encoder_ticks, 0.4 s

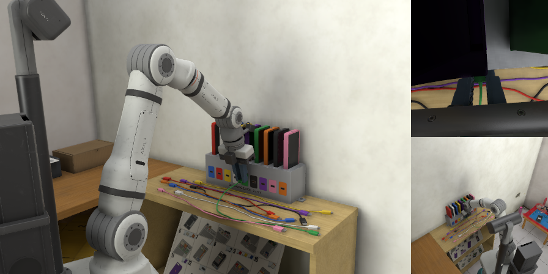R joints -24 16 109 -1 38 4, 547 217 59, 25 10 -96, 37 -93 0, 15. Torso joints 316. Camera -184 -921 532, 45 86 -24, 88 -47 -4
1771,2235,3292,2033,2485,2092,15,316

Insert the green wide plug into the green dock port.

1770,2233,3294,2032,2483,2094,30,316
